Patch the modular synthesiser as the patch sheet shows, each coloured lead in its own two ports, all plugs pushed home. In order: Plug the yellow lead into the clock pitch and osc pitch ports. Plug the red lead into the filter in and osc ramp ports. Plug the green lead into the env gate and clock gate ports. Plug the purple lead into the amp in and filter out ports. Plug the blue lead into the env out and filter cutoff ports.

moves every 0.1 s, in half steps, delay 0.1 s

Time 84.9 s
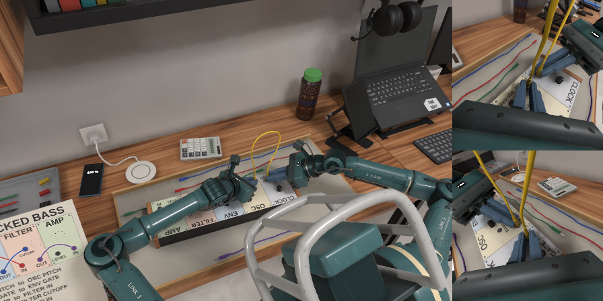C546 R533714424418555518521499598009e645683381 L522712421556555562574500433008e432683341

R500502500498500499500 L500502500497500501500
R499496502499500502500 L499496502498500499500
hold
hold
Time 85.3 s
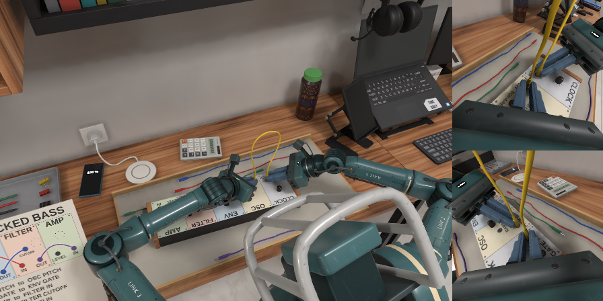C546 R533714424418555517521500598009e645683381 L522712422556555562574499433008e432681341

L502496501503498499500
hold
hold
hold
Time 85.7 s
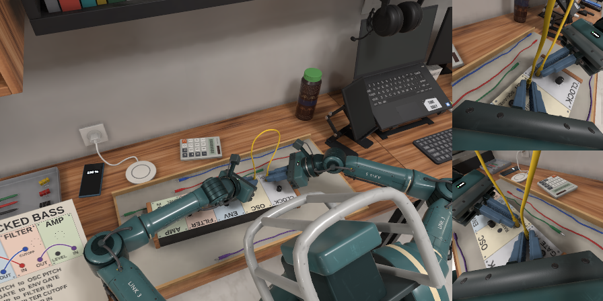C546 R533714424418555517521501598009e645683381 L522712422555555562575500434008e432681341

L500498500
R500500500502500501510 L500500500500500500510
R500500500500500500507 L500500500500500500507
hold
R500502500500500500500
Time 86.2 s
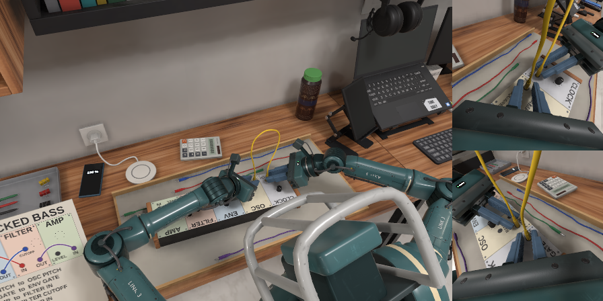C546 R533714424418555517521500598017e645683381 L522712422555555562575500434018e432681341

L500502500
hold
R500502500
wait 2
R518484496 L487484486
R540468490 L474468469
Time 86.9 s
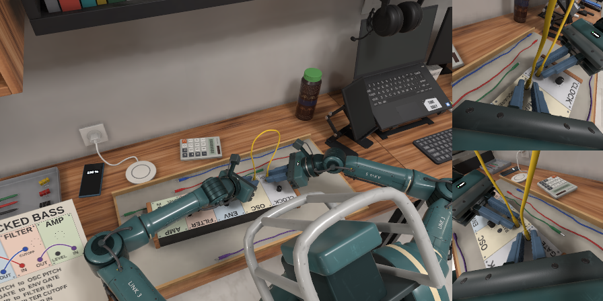C546 R533714424418555517521500598016e645683381 L522712422555555562575500434015e432681341

R563454482500498496500 L456454451498502503500
R573454476501496489500 L450456442495504509500
R562468475503494479500 L456472448489506517500
R543486476503490470500 L469492462481508526500
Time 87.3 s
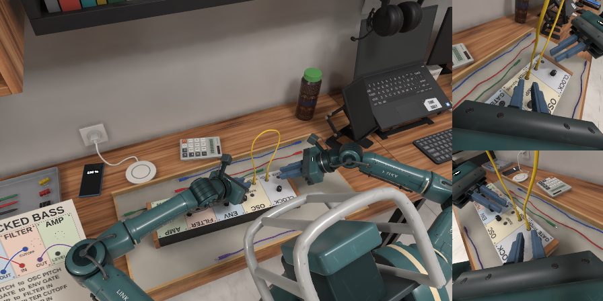C546 R544706421420558516520499598016e653680373 L514704412555558561574501433015e424676333

R531498481503488463500e491474509 L474502472478510531500
R530500483503488461503 L476504473478510531500
R529498484503488461500 L477504471478510531500
R528498486503488463503 L477502476480510532500
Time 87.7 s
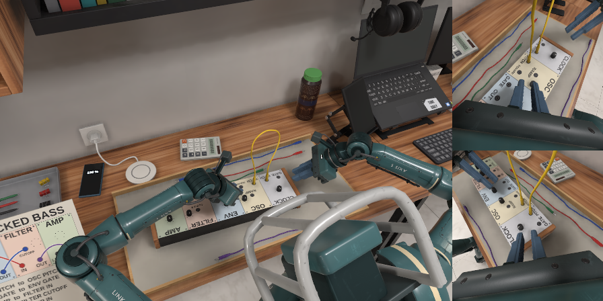C546 R553704416436575513511493599018e653675373 L508703405544576548569505428015e425669332

R527496501504490463500 L469500483480510532500
R527498522505490462500 L456500489478508531500
R526498556504490463500 L436502504479508530500
R525498587503490465500 L421500518482508529500
